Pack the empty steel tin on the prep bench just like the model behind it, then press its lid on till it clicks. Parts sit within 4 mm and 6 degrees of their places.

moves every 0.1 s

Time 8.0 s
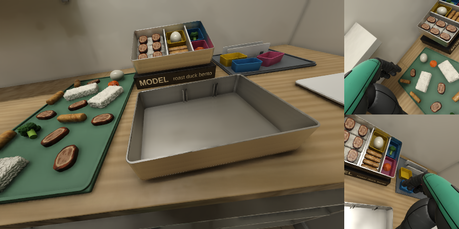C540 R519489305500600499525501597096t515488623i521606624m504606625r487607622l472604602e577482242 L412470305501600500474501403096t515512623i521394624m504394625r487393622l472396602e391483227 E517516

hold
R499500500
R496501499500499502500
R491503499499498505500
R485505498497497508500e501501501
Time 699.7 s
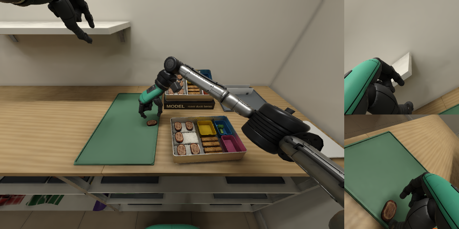C542 R477585341499600499403499477030t515516624i515576625m506544573r490540565l479539558e560553295 L444510342500582558503558419020t516478624i515428626m506457574r490460566l479461560e380519250 E500534

R500499500m500500502r500500502
R500500500t500505500i500494500
Rt500505500i500493500
Rt500505500i500493500
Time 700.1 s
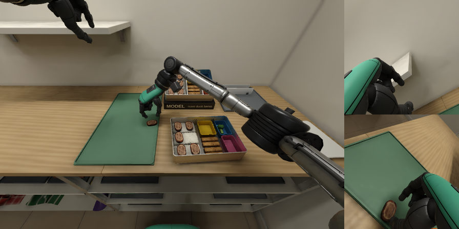C542 R477585341499600499403499477019t515522625i515569626m506543574r490540566l479539559e560553295 L444510342500582558503558419020t516478624i515428626m506457574r490460566l479461560e380518250 E500534

Rt500505500i500493500
Rt499505500i500493500 L500500500
R500496500t500505500i501493500
R500492500t500506500i501493500
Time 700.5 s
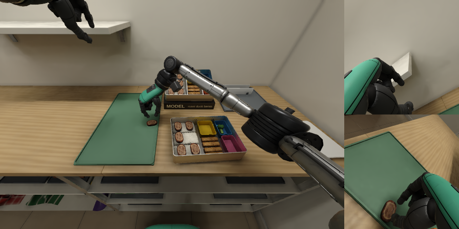C542 R477585341499600499403499477009t515528625i516561626m506543574r490540566l479539559e560553295 L444510342500582558503558419020t516478624i515428626m506457574r490460566l479461560e380519250 E500534

R500488500t500506500i501493500
R500487499t500501500i500501500
R498490500500499500500t500494499i499511499
R497496500t500487499i499518499
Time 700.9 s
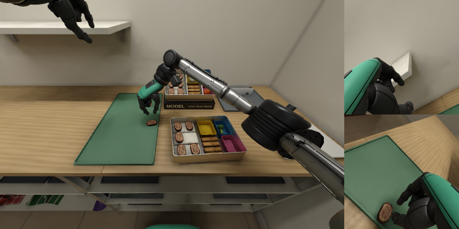C542 R476580341499600499403499476010t515528624i516563626m506544574r490540566l479539559e559551295 L444510342500582558503558419020t516478624i515428626m506457574r490460566l479461560e380519250 E500534

R497499501500499500500t500483500i499520500
Rt500482500i500519500
Rt500488500i500512500
hold
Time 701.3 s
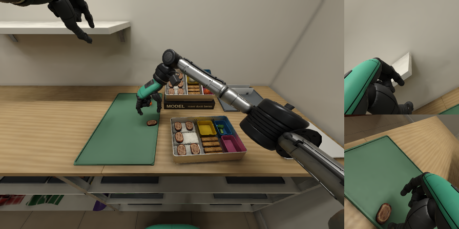C542 R476580341499600499403499476039t515510624i515584626m506544574r490540566l479539559e558550295 L444510342500582558503558419020t516478624i515428626m506457574r490460566l479461560e380519250 E500534

hold
hold
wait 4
R502506499
R504513499500501501500
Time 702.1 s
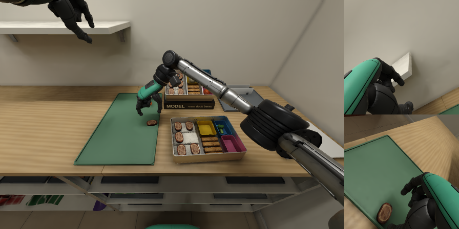C542 R476582341499600499403499476041t515509624i515585625m506544574r490540566l479539559e559551295 L444510342500582558503558419020t516478624i515428626m506457574r490460566l479461560e380519250 E500534

R504519499
R502522500
R500524500
R500524500
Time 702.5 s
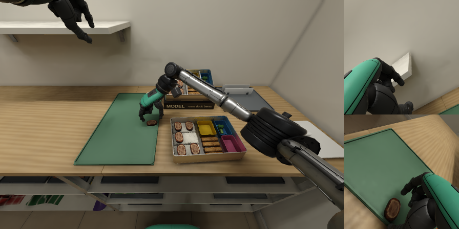C542 R477591341498600499403498477041t515509624i515585625m506544574r490540566l479539559e560556294 L444510342500582558503558419020t516478624i515428626m506457574r490460566l479461560e380519250 E500534

R500519500
R500513499
R500506499
hold
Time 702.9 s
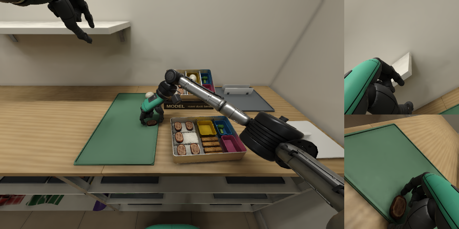C542 R477596341498600499403498477041t515509624i515585625m506544574r490540566l479539559e560558293 L444510342500582558503558419020t516478624i515428626m506457574r490460566l479461560e380519250 E500534

hold
Rt500507500i500495500
hold
hold
Rt500499500i500495500
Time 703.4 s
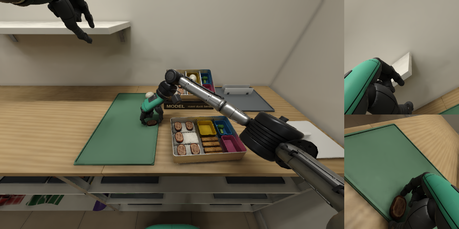C542 R477596341498600499403498477034t515513624i515582625m506544574r490540566l479539559e560558293 L444510342500582558503558419020t516478624i515428626m506457574r490460566l479461560e380519250 E500534

Ri500495500
Ri500495500
Ri500495500
Ri500495500
Ri500495500
Rt500502500i500498500
Rm500500498r500500498l500500499
Rt500503500i500497499
Rm500500498l500501498
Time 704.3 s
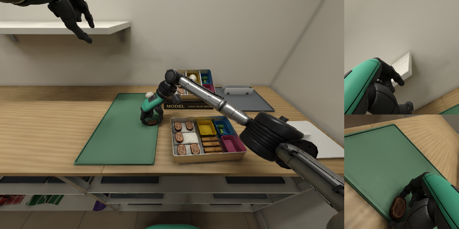C542 R477596341498600499403498477033t515513624i515579626m506544573r490540565l478539559e560558293 L444510342500582558503558419020t516478624i515428626m506457574r490460566l479461560e380519250 E500534

hold
Rm500500499r500500499
R500497500
R500491500
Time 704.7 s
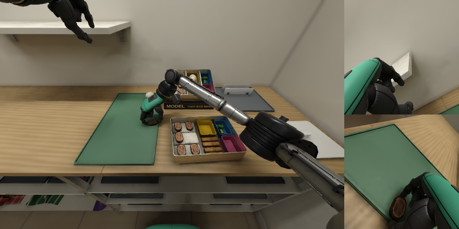C542 R477595341498600499403498477032t515514624i515578625m506544572r490540564l478540557e560558293 L444510342500582558503558419020t516478624i515428626m506457574r490460566l479461560e380519250 E500534

R500483500500500499500
R500476500t500501500e500485504
R500477500t500501500i501498500
R500487500t500502500
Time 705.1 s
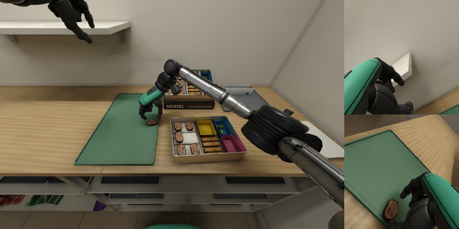C542 R477587341499600499403499477029t515515624i515576625m506544571r490540564l478540557e560554295 L444510343500581558503558419020t516478624i515428626m506457574r490460566l479461560e380519250 E500534

Rt500501500i500501501m500500503r500500503l501499502
Rt500505500i500496500
Rr500500502
Rt500505500i500495500l500500501
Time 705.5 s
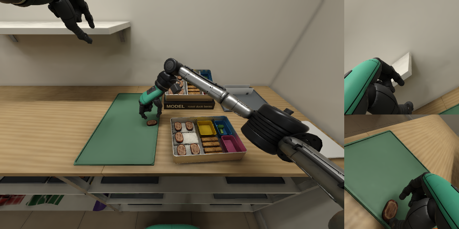C542 R477587341499600499403499477023t515520624i515572625m506543574r490540566l479539559e560553295 L444510343500582558503558419020t516478624i515428626m506457574r490460566l479461560e380519250 E500534

Rt500504500i500496500
Rt500504500
Rt500504500i500496500
R500496500t500504500i500496500
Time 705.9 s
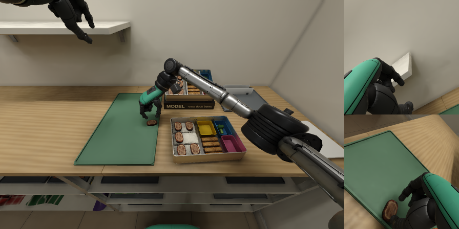C542 R477587341499600499403499477017t516524624i516569625m506543574r490540566l478539560e560553295 L444510343500582558503558419020t516478624i515428626m506457574r490460566l479461560e380519250 E500534

R500492500t499504500i499496500
R500486500t499504500i499496500
R500483499t500498500i500501500
R499486500t500492500i500509500
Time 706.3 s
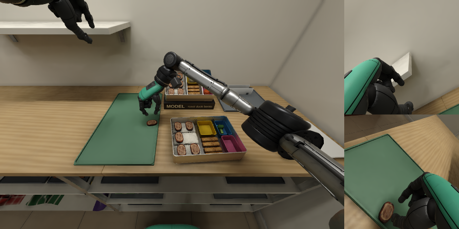C542 R477581341499600499403499477014t515526624i515566625m506544574r490540566l478539560e560551295 L444510343500582558503558419020t516478624i515428626m506457574r490460566l479461560e380519250 E500534

R497494501500501499500t500486500i500515500
R497499501t500484500i500517500
R498500501
Ri500506500
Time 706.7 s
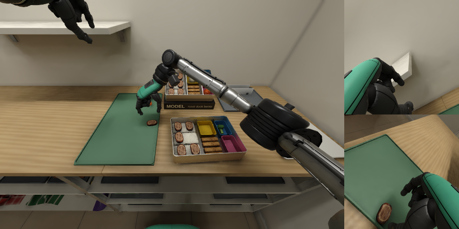C542 R476581341500600499403500478039t515510624i515584625m506544574r490540566l478539560e558550295 L444510343500582558503558419020t516478624i515428626m506457574r490460566l479461560e380519250 E500534

hold
hold
R502504499500500501500
R504510499500500502500
R504517499500500502500
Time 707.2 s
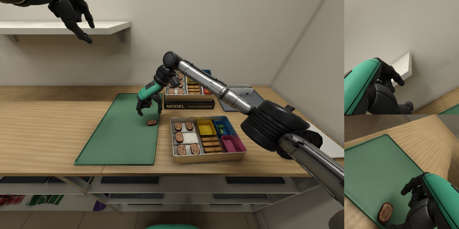C542 R477582341499600499403498477041t515509624i515585625m506544574r490540566l478539560e560552295 L444510343500582558503558419020t516478624i515428626m506457574r490460566l479461560e380519250 E500534

R502522500
R500524500
R499524500
R500520499
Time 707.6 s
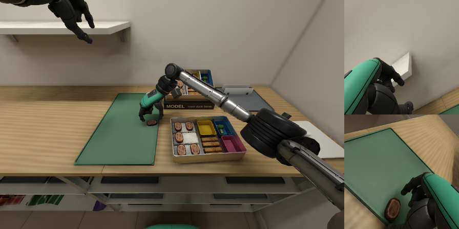C542 R477592341498600499403497478041t515509624i515585625m506544574r490540566l478539560e560557294 L444510343500582558503558419020t516478624i515428626m506457574r490460566l479461560e380519250 E500534

R500515499
R501508500
hold
R500500500
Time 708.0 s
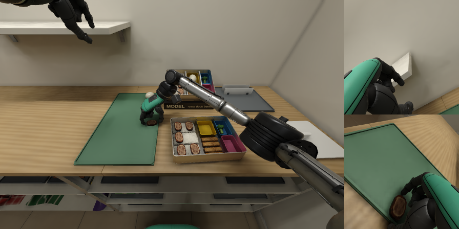C542 R477596341497600499403497478041t515509624i515585625m506544574r490540566l478539560e560559293 L444510343500582558503558419020t516478624i515428626m506457574r490460566l479461560e380519250 E500534

hold
Rt500503500i500499500
Rt500506500i500495500
Rt500506500
hold
Rt500498500i500495500
Rt500498500i500495500
Ri500495500
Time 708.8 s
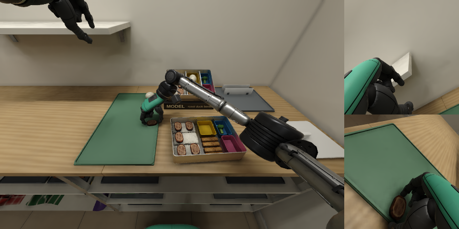C542 R477596341497600499403497478036t515511625i515580626m506544574r490540566l478539560e560558293 L444510343500582558503558419020t516478624i515428626m506457574r490460566l479461560e380519250 E500534

Ri500495500
Ri500495500
Ri500495500
Ri500498500
Rt500502500i500497500m500500499r500500499l501500499
Rm500500498r500500498
Rt500502500l500500498
Rt500502500m500500498
Ri501496500r500501499
Rt500502500
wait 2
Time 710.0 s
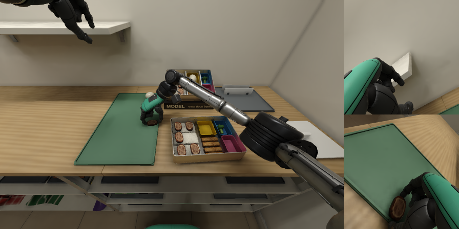C542 R477596341497600499403497478034t515513625i515579626m506544572r490541564l478539558e560558293 L444510343500582558503558419020t516478624i515428626m506457574r490460566l479461560e380519250 E500534

R500495500i500496499
R500488500
R500478500500500499500e500487504
R500473500t500502500i500497500e500484505
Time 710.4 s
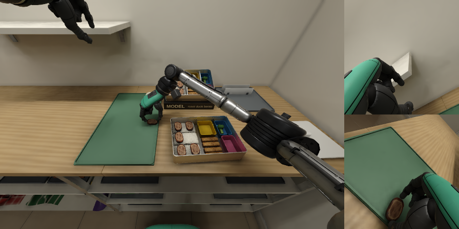C542 R477590341498600499403498478031t515514625i515575625m506544572r490541564l478539558e560556294 L444510342500582558503558419020t516478624i515428626m506457574r490460566l479461560e380519250 E500534

R500476500500500499500
R500487499i500498500
Rt500503500i500498500m500500503r500499502l501500502
R500500500t500505500i500495500
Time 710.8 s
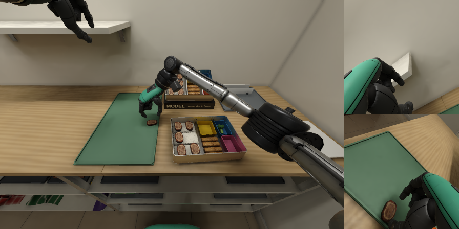C542 R477585341499600499403499478027t515516625i515573625m506543573r490540565l479539559e560553295 L444510342500582558503558419020t516478624i515428626m506457574r490460566l479461560e380518250 E500534

Rt500505500
Rt500505500i500496500r500500501
Rt500505500i500495500
Rt500505500
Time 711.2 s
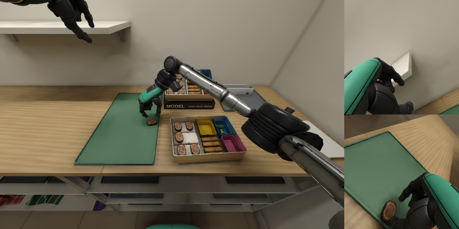C542 R477585341499600499403499478018t515523625i515568625m506543574r490540566l479539560e560553295 L444510342500582558503558419020t516478624i515428626m506457574r490460566l479461560e380518250 E500534

Rt500505500i500495500
Rt499505500i500495500
R501497500t499505500i500495500
R500494500t500505500i501495500
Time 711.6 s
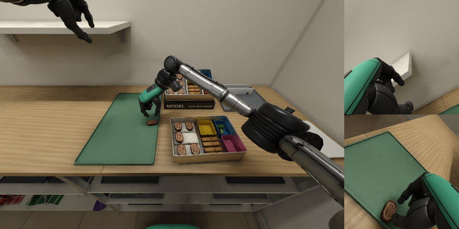C542 R477585341499600499403499478009t515528625i515562625m506544574r490540566l479539560e560553295 L444510342500582558503558419020t516478624i515428626m506457574r490460566l479461560e380518250 E500534

R500490500t500505500i500495500
R500487499t500505500i500495500
R499488500t500495500i499508500
R497494500t500488500i499515500
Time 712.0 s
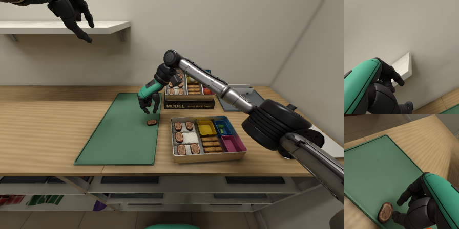C542 R477580341499600499403499478008t515530625i515562626m506544575r490540566l479539560e560551295 L444510342500582558503558419020t516478624i515428626m506457574r490460566l479461560e380518250 E500534

R497499500t500482500i499521500
Rt500481500i500520500
hold
R500499500
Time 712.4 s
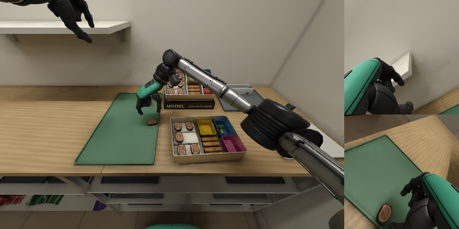C542 R476580341499600499403499478039t515510625i515584626m506544575r490540566l479539560e559550295 L444510342500582558503558419020t516478624i515428626m506457574r490460566l479461560e380518250 E500534

hold
hold
R500500500
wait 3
R502506500
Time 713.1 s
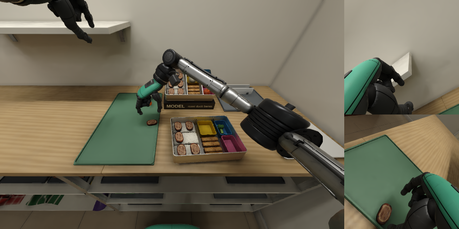C542 R476580341499600499403499478041t515508625i515585626m506544575r490540566l479539560e559550295 L444510342500582558503558419020t516478624i515428626m506457574r490460566l479461560e380519250 E500534

R504512500
R504519500
R502523500500500501500
R500525500
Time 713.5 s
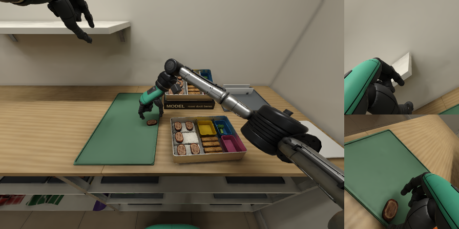C542 R477589341498600499403498478041t515508625i515585626m506544575r490540566l479539560e560554294 L444510342500582558503558419020t516478624i515428626m506457574r490460566l479461560e380518250 E500534

R500523500
R499518500
R500513499
R500506499
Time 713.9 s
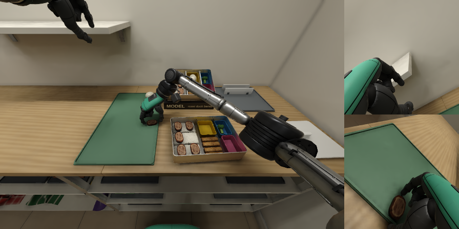C542 R477596341498600499403498478041t515508625i515585626m506544575r490540566l479539560e560558293 L444510342500582558503558419020t516478624i515428626m506457574r490460566l479461560e380518250 E500534

hold
R500500500
hold
Rt500502500i500498500
Rt500504500i500496500
hold
Rt500503500i500496500
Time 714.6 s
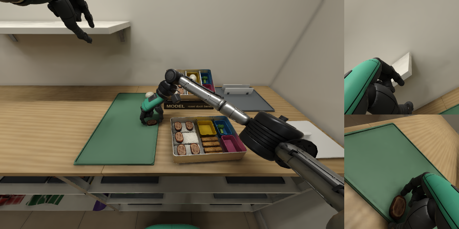C542 R477596341498600499403498478037t515512625i515583626m506544575r490540566l479539560e560558293 L444510342500582558503558419020t516478624i515428626m506457574r490460566l479461560e380519250 E500534

Rt500503500i500495500
hold
Rt500503500i500495500
Rt500498500i500495500
Ri500495500
Rt500500499i500499500
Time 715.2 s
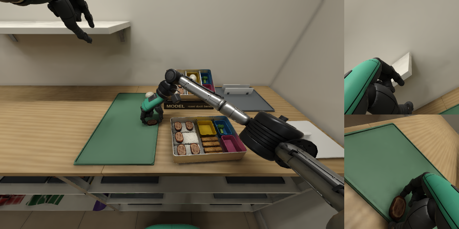C542 R477596341498600499403498478035t515511625i515579626m506544575r490540566l479539560e560558293 L444510342500582558503558419020t516478624i515428626m506457574r490460566l479461560e380519250 E500534

Rt500503500i500498500m500500499r500500499l500500499
Rm500500498r500500498
Rt500503500i500497500m500500497l500500498
hold
Rr500501499
hold
R500495500
R500488500500500499500
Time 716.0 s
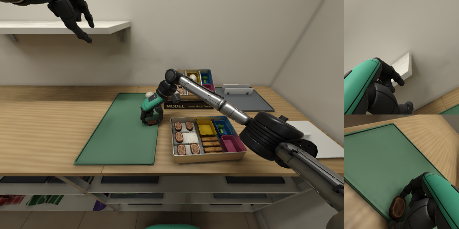C542 R477595341498600499403498478032t515514624i515579626m506544571r490541564l479539558e560558293 L444510342500582558503558419020t516478624i515428626m506457574r490460566l479461560e380519250 E500534

R500479500t500502500
R500473500500500499500t500502500i500496499e500484504
R500476500t500503500
Ri500497500
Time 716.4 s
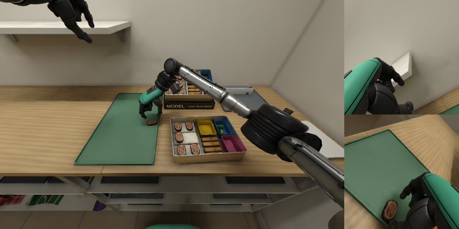C542 R477586341499600499403499478028t515516624i515574625m506544571r490541564l479539558e560553295 L444510342500581558503558419020t516478624i515428626m506457574r490460566l479461560e380519250 E500534

Rt500502500i500497500m500500503r500499503l500500502
R500500500t500504500i500496500
Rt500505500i500495500r500500502
hold
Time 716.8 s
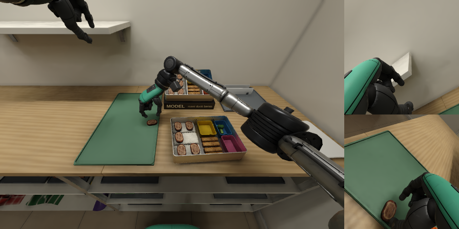C542 R477585341499600499403499478022t515520624i515571625m506543574r490540566l478539559e560553295 L444510342500582558503558418020t516478624i515428626m506457574r490460566l479461560e380519250 E500534

Rt500504500i500496500
Rt500504500i500495500
Rt500504500i500495500
R500496500t499504500i500495500
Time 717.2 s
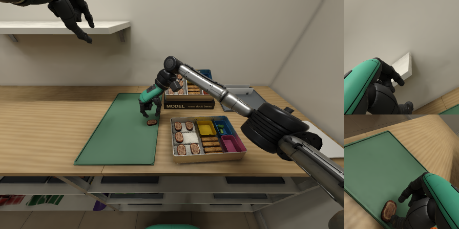C542 R477585341499600499403499478015t515525624i515565625m506544574r490540566l478539560e560552295 L444510342500582558503558419020t516478624i515428626m506457574r490460566l479461560e380519250 E500534

R500492500t499505500i500495500
R500488500t500505500i501495500
R500487500t500499500i500504500
R498491500t500492500i499512500
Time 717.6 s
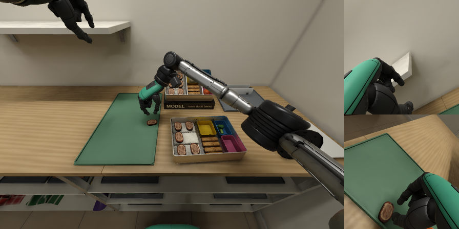C542 R477581341499600499403499478008t515530624i516561626m506544574r490540566l478539560e559551295 L444510342500582558503558419020t516478624i515428626m506457574r490460566l479461560e380519250 E500534

R497496500t500486500i499517500
Rt500483500i499518500
R499499500t500486500i500514500
hold
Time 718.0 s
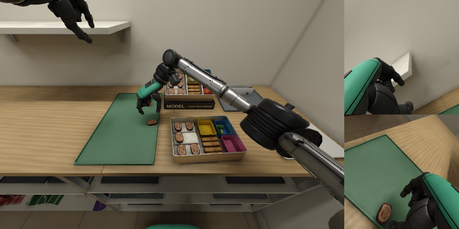C542 R476580341499600499403499478036t515512625i515582626m506544574r490540566l478539560e558550295 L444510342500582558503558419020t516478624i515428626m506457574r490460566l479461560e380519250 E500534

hold
hold
hold
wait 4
R502506499500501501500
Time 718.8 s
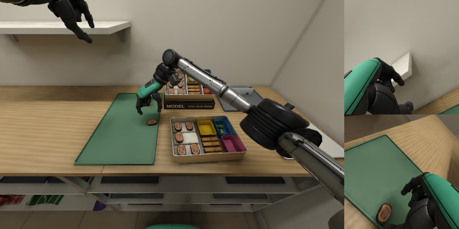C542 R476580341499600499403499478041t515508625i515585626m506544574r490540566l478539560e558550295 L444510342500582558503558419020t516478624i515428626m506457574r490460566l479461560e380519250 E500534

R504513499
R504520500500501501500
R502523500
R500524500
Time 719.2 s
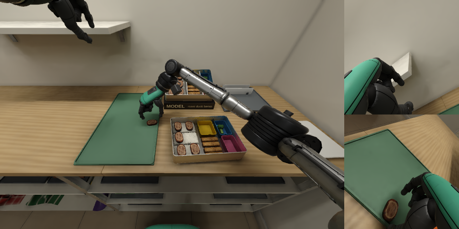C542 R477589341498600498402498479041t515508625i515585626m506544574r490540566l478539560e560554294 L444510342500582558503558419020t516478624i515428626m506457574r490460566l479461560e380519250 E500534

R499523500
R499519500
R500513499
R501506500
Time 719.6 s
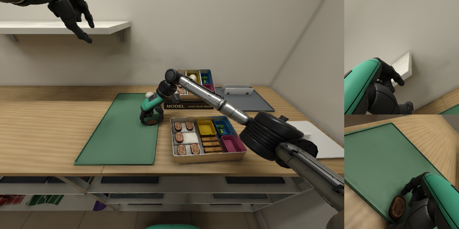C542 R477596341498600499402498479041t515508625i515585626m506544574r490540566l478539560e560558293 L444510342500582558503558419020t516478624i515428626m506457574r490460566l479461560e380519250 E500534

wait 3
Ri500499500
R500500500t500503500i500498500
Rt500505500i500496500
hold
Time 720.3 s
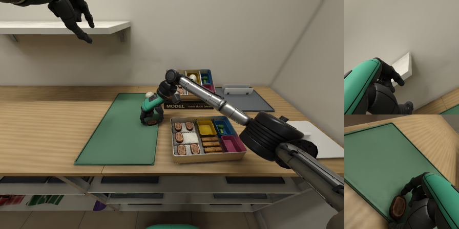C542 R477596341498600498402497479038t515512625i515585626m506544574r490540566l478539560e560558293 L444510342500582558503558419020t516478624i515428626m506457574r490460566l479461560e380519250 E500534

Rt500503500i500496500
Rt500503500i500496500
Ri500496500
Rt500498500i500495500
hold
Ri500495500
Ri500495500
hold
Ri500495500
